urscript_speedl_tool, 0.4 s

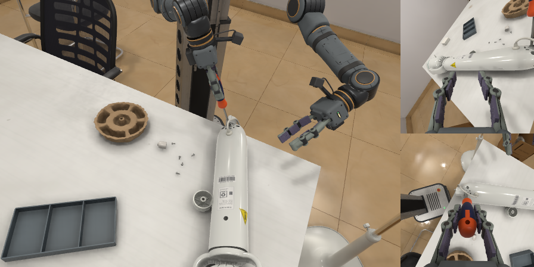R 91 479 601, 39 92 -8, -1 -8 -100, 30. L 277 506 452, -76 48 -44, -15 52 84, 50. Camera 683, 6 74 67, 100 -9 0

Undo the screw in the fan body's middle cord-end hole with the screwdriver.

speedl(in_tool([0.000, -0.002, -0.001, -0.01, 0.01, -2.04]), a=5) # right
rq_move(252) # right
speedl(in_tool([0.000, 0.000, 0.000, 0.00, 0.00, 0.00]), a=5) # left
rq_move(135) # left
